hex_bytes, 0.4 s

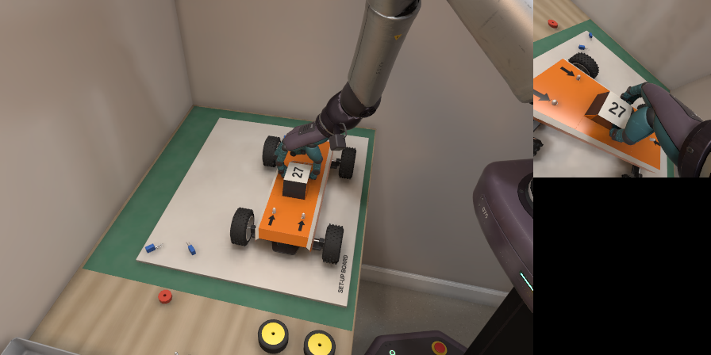R 58 637 683, 0 100 0, -97 0 25, 51, tips 15 13 124, 24 78 126, 6 78 125, -10 43 56, -22 42 51. Base. Camera 759, -2 69 72, 100 2 0

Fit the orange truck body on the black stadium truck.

80080080080080080054E7F67A58008018697ED8018738028017D78288057E4821800800800
